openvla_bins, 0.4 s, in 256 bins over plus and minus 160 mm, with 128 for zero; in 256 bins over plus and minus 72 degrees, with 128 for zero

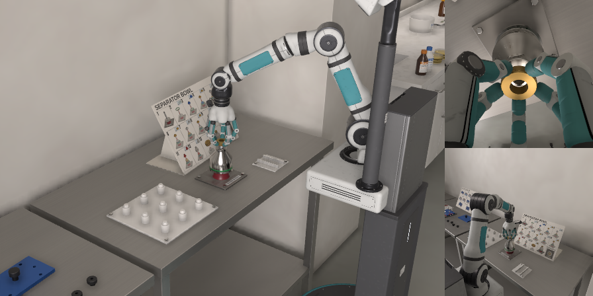R -4 -29 2279, -1 90 44, 90 20 -38, 35, tips 0 -25 146, 24 -8 146, 16 21 146, -15 21 146, -25 -8 145. Base. Camera 2007, 1 -90 -44

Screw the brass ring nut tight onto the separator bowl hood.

128 133 130 128 128 128 33 128 128 128 128 128 128 128 128 128 128 128 128 128 128 128 128 128 128
